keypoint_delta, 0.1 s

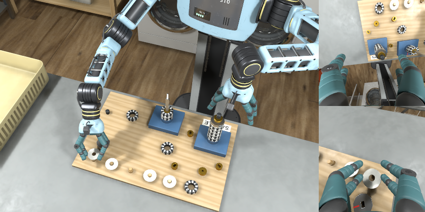R -231 1047 556, 0 75 -66, -100 0 0, 38, tips 19 -27 131, 19 27 131, -19 28 131, -19 -29 132. L 229 848 608, 0 100 0, -90 0 44, 112, tips 19 66 131, 19 -66 131, -19 -66 131, -19 66 131. Camera 1111, 0 81 59, 100 0 0

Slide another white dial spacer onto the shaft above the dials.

R537459520506500500497500500t500500500i500500500m500499500r500503499 L500500500
